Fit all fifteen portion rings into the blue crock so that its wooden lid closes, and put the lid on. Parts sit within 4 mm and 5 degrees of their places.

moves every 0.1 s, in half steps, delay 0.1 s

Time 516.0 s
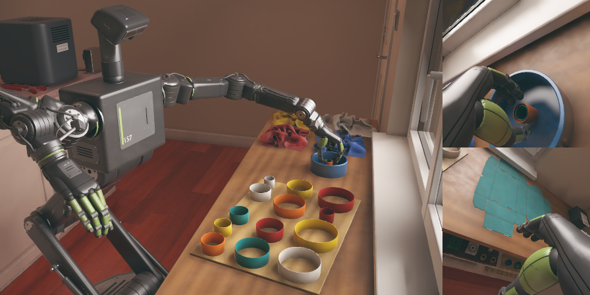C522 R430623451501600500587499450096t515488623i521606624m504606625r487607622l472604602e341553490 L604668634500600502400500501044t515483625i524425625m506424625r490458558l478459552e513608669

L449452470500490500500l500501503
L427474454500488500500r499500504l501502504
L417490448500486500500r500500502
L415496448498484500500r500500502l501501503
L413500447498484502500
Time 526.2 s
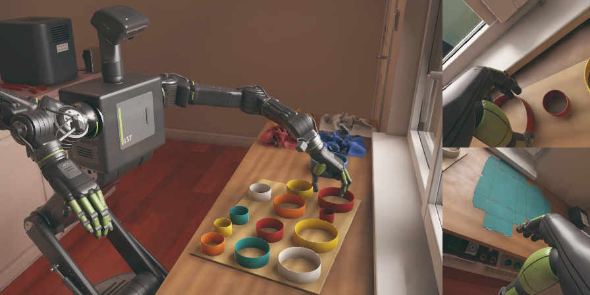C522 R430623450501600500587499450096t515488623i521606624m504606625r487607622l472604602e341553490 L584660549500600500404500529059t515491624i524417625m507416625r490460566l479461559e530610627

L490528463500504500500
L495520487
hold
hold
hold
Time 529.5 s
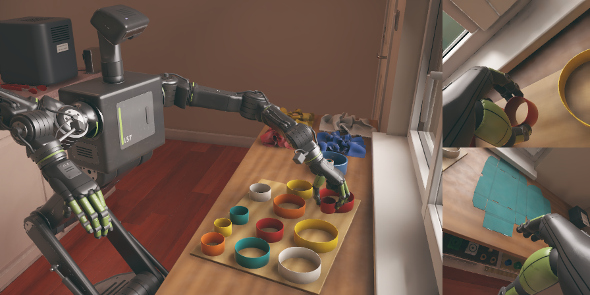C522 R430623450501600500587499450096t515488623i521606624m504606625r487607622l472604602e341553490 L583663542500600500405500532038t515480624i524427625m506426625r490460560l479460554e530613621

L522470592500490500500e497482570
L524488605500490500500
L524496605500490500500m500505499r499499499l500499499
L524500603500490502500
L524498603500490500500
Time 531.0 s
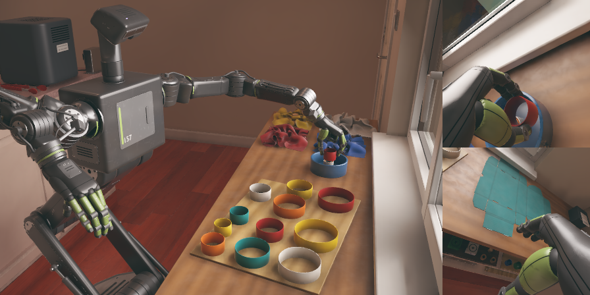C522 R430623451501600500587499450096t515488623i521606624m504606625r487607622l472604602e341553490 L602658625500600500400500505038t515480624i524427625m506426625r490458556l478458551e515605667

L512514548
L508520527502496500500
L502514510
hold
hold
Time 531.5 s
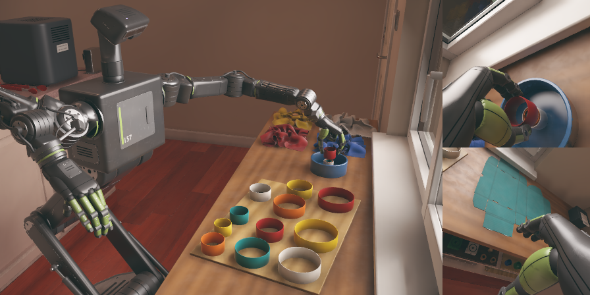C522 R430623451501600500587499450096t515488623i521606624m504606625r487607622l472604602e341553490 L604661635499600500400499501038t515480624i524427625m506426625r490458556l478458551e513606670

L500498498
hold
hold
hold
L499498496
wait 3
L500508500498500500500
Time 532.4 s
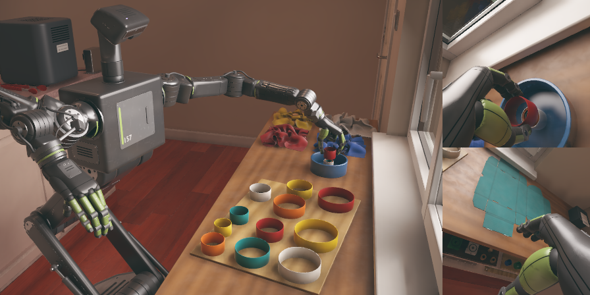C522 R430623451501600500587499450096t515488623i521606624m504606625r487607622l472604602e341553490 L604661634500600500400500501038t515480624i524427625m506426625r490458556l478458551e513606670

L498518502
L498522500498500502500
L500524500
L500526498
L500524500e500502498
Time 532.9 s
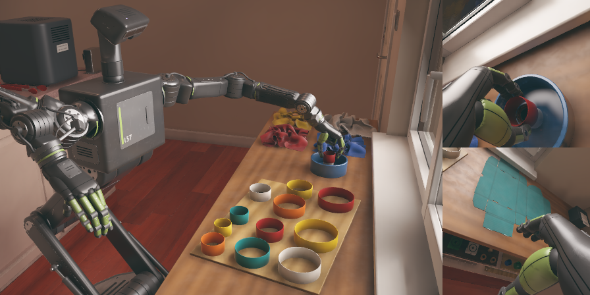C522 R430623451501600500587499450096t515488623i521606624m504606625r487607622l472604602e341553490 L604666634498600499400498501038t515480624i524427625m506426625r490458556l478458551e513607669

L500524500e500500498
L500524498
L500518498
L500512498
hold
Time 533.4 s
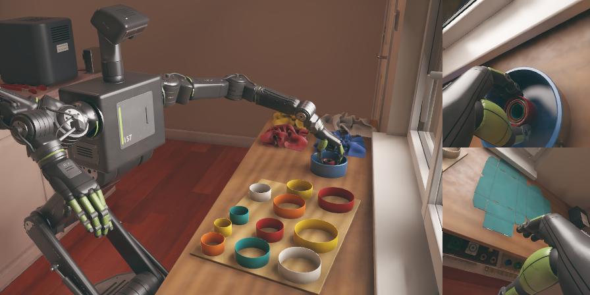C522 R430623451501600500587499450096t515488623i521606624m504606625r487607622l472604602e341553490 L604673634498600499400498501038t515480624i524427625m506426625r490458556l478458551e514608668

hold
Lt500492499i499504500m500504500r500499500
L500498500t500497500i500501500m500501500
Lt500501500i500499500m500499500r500501500
L500496500t500503500i500497500m500497500r500501500
L500478500t500505500i500495500m500495500
L497456497t500514500i500487500m500487500r500501504l500501504
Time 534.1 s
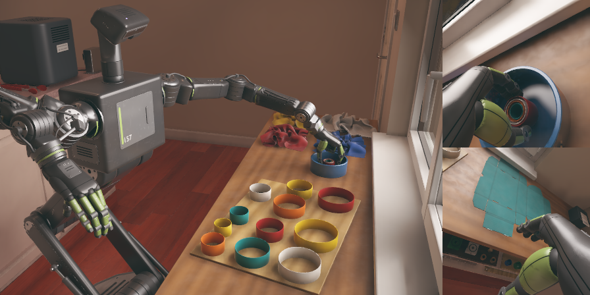C522 R430623451501600500587499450096t515488623i521606624m504606625r487607622l472604602e341553490 L604673634498600499400498501043t514482624i524424625m506424625r490458556l478458551e514608668

L486440484500502500500t501511500i500489500m500489500l500501503
L471436469500506500500m500493500r500501507l501502506
L450456449500508500500l500501503
L436480430500510500500r500500504l500500503
L428494421500512500500r500500502l500500502
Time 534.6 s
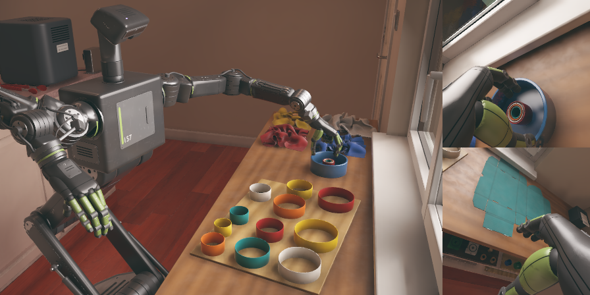C522 R430623451501600500587499450096t515488623i521606624m504606625r487607622l472604602e341553490 L596660625499600499400499506066t515494624i524413625m506413625r490460563l478460557e511605672

L428498421500512500500r500500502
L428498421500512500500r500500502
L428498421500512502500l500500501e509494492
L428500421500512502500e512498487
L430498421500512500500
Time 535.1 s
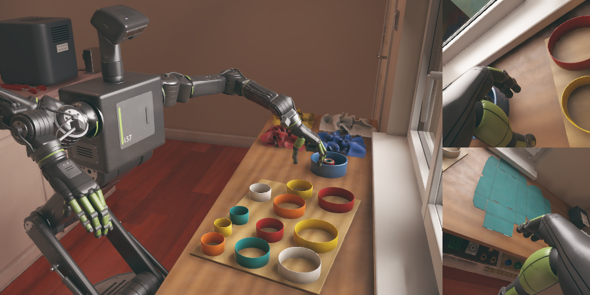C522 R430623451501600500587499450096t515488623i521606624m504606625r487607622l472604602e341553490 L576659604500600499401500517066t515494624i524413625m506413625r490460566l478460559e510604673

L428500421500512502500
L428500423500512502500l501501501
L428500423500514500500
L428500421500514500500
L428498421500512500500e532510448
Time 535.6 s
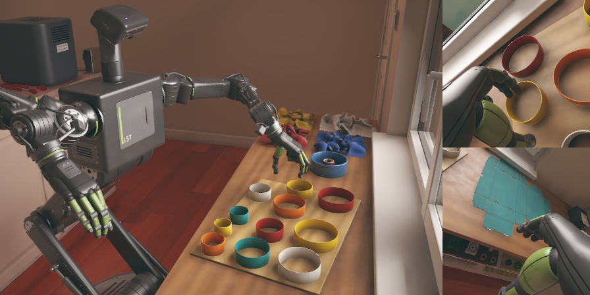C522 R430623451501600500587499450096t515488623i521606624m504606625r487607622l472604602e341553490 L556659582500600499404500529066t515494624i524413625m506413625r490460566l479461560e516607666

L430498421500512500500e534506440
L430498423500512500500e531516434
L428500423500512502500e529520426
L428500423500512502500e528516418
L428498423500512500500e524516413
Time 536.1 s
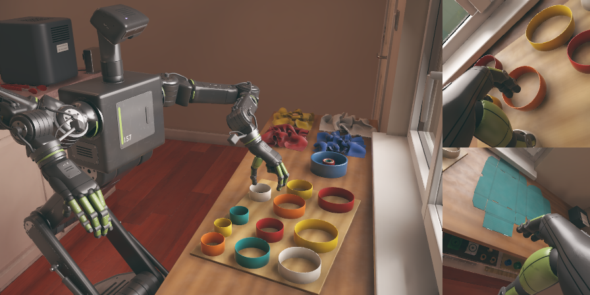C522 R430623450501600500587499450096t515488623i521606624m504606625r487607622l472604602e341553490 L536660560499600500408500539066t515494624i524413625m506413625r490460566l479461560e524611648

L428498423500512500500e519516406
L428500423500512500500e512516401
L428500423500512500500e508512402
L431500425500512500500
L433504426500512500500
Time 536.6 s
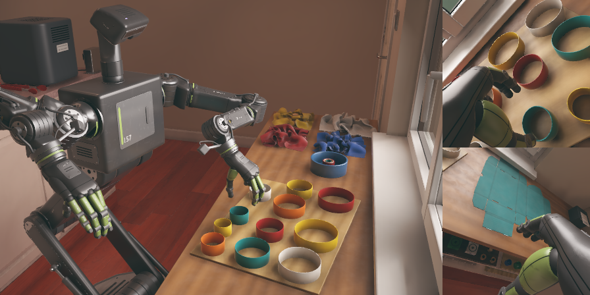C522 R430623450501600500587499450096t515488623i521606624m504606625r487607622l472604602e341553490 L516660538500600500413500550066t515494624i524413625m506413625r490460566l479461560e529615622

L436510432500510500500
L453522453500508500500
L474530473
L490520490498502500500
hold
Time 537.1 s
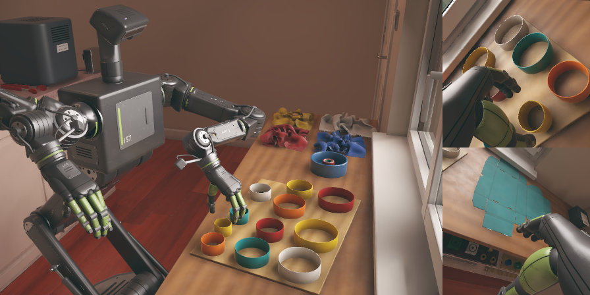C522 R430623450501600500587499450096t515488623i521606624m504606625r487607622l472604602e341553490 L503665524500600501417500556066t515494624i524413625m506413625r490460566l479461560e526620602

hold
hold
hold
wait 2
L501500504
hold
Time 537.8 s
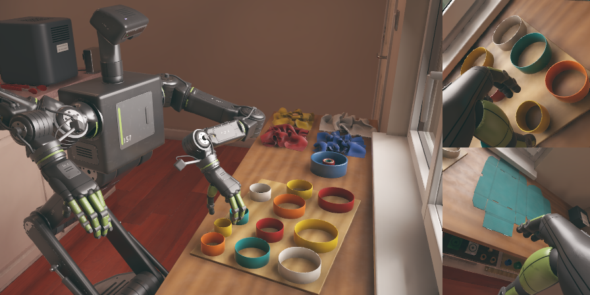C522 R430623450501600500587499450096t515488623i521606624m504606625r487607622l472604602e341553490 L503665524500600500417500556066t515494624i524413625m506413625r490460566l479461560e525621602

hold
L500498502
hold
L500504500
L498518498e500502498
L496528499
L498532500
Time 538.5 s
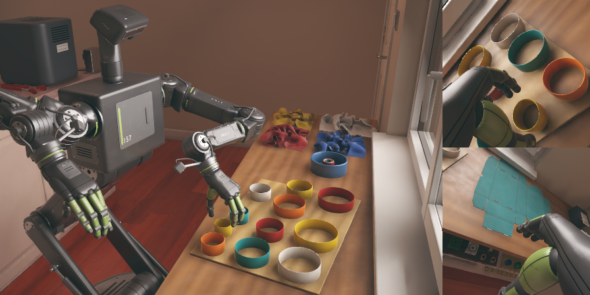C522 R430623450501600500587499450096t515488623i521606624m504606625r487607622l472604602e341553490 L503668524500600500417500556066t515494624i524413625m506413625r490460566l479461560e525622602

L500528502
hold
hold
hold
L500500500t500488500i500513500m500512500
hold
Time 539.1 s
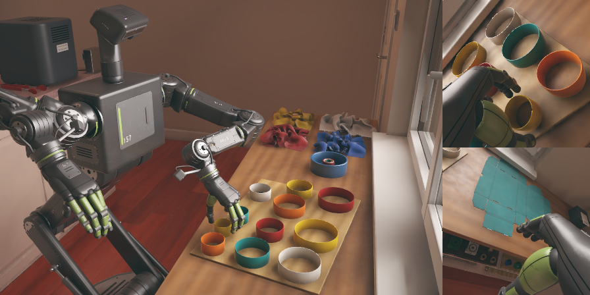C522 R430623450501600500587499450096t515488623i521606624m504606625r487607622l472604602e341553490 L503673524500600500417500556066t515494624i524413625m506413625r490460566l479461560e524624602

Lt500489500i500512500m500512500
L500500500t500502500i500501500
Lt500498500i499501500m500501500
L500500502t500492499i499503499m500501499r500500498l500499498
Lt501486498i499505499m500503498r500500497l501500497
L500496502t501488498
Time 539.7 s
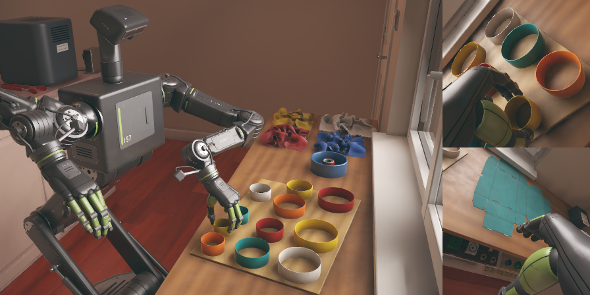C522 R430623450501600500587499450096t515488623i521606624m504606625r487607622l472604602e341553490 L503673524500600500417500556047t515486624i524424625m506424625r490460565l479461559e524624602

L500476502t501488499i500507500m500506499r500500497l501500497
L503454503i499508499r500500497
L513436514500498500500l500500497
L527430529500496500500i499507499r500500497l500500498e518458525
L548446553500492500500e520462557
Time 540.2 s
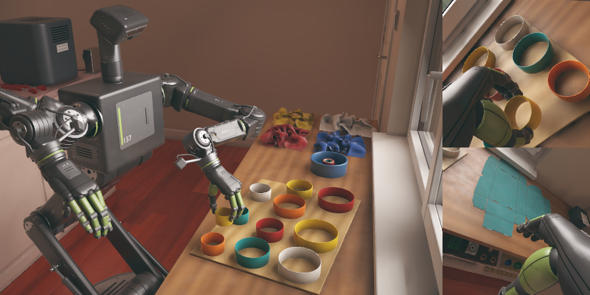C522 R430623450501600500587499450096t515488623i521606624m504606625r487607622l472604602e341553490 L505662525500600500416500555045t515485625i524425625m506425625r491460561l479461555e526621603

L567472574500490500500r500500497l500499498e517478588
L575490582500488500500e510486602
L575496582500488500500e502486604
L574500580500488500500r499499499l500499499
L572500581500488500500
